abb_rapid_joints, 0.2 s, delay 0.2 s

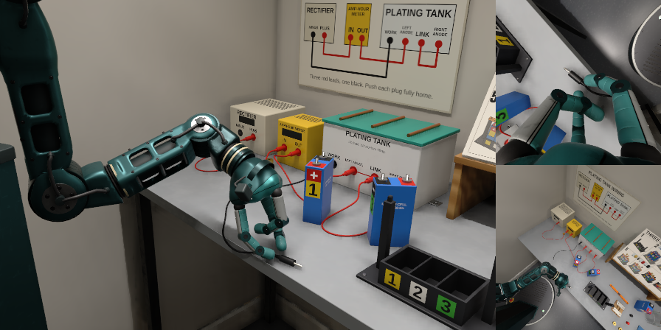R joints 41 -5 116 -58 -74 -121, 237 -339 28, -11 -46 -88, 20 86 -47, 29, tips 0 29 107, 17 10 152, -17 10 153. Torso joints 627. Base. Camera -404 -572 437, 85 39 -35, 42 -91 0
MoveAbsJ [41.4,-5.2,116.0,-58.2,-74.2,-121.0], vmax, fine, tool0;
g_MoveTo 29.4;
Set_thumb [0.0,29.1,107.1];
Set_index [17.2,9.9,152.1];
Set_middle [-17.4,10.0,152.7];
Set_torso [627.2];
Set_base [0.0,0.0,0.0];

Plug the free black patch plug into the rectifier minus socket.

MoveAbsJ [42.1,-5.5,114.1,-58.5,-72.3,-119.3], vmax, fine, tool0;
g_MoveTo 29.6;
Set_thumb [0.0,29.1,107.0];
Set_index [17.7,9.6,151.7];
Set_middle [-17.2,10.1,152.7];
